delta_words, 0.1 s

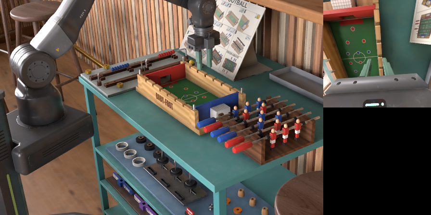R 104 775 1805, 0 100 -1, 86 0 51, 31. Base. Camera 897, -3 46 89, 100 7 0

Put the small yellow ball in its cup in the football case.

R left 9 up 1 away 60 tipaway 0 B500500500
